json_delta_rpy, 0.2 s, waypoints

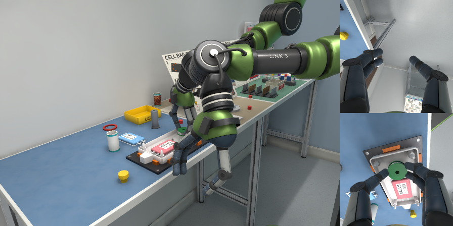R 501 102 902, 0 0 -100, -84 54 0, 32, tips 0 -24 144, 12 25 146, -12 25 146. L 388 437 947, 33 23 -91, -85 49 -18, 58, tips 0 38 145, 12 -37 146, -12 -37 146. Base. Camera 289 857 1248, 30 -89 -34, -95 -31 -5

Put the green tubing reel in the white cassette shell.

{"right": {"position": {"x": 2.1, "y": -1.8, "z": -11.8}, "rotation": {"roll": 0.8, "pitch": 1.0, "yaw": 0.0}, "grip": 0.14, "thumb": {"thumb_x": 0.0, "thumb_y": 20.6, "thumb_z": -7.8}, "index": {"index_x": 0.0, "index_y": -17.8, "index_z": -5.9}, "middle": {"middle_x": 0.0, "middle_y": -19.0, "middle_z": -6.0}}, "left": {"position": {"x": 0.0, "y": 0.3, "z": -0.1}, "thumb": {"thumb_x": 0.0, "thumb_y": -0.6, "thumb_z": 0.0}, "index": {"index_x": 0.0, "index_y": -0.3, "index_z": 0.0}, "middle": {"middle_x": 0.0, "middle_y": -0.3, "middle_z": 0.0}}, "base": {"forward": -0.1, "left": -0.1, "turn_left": 0.0}}
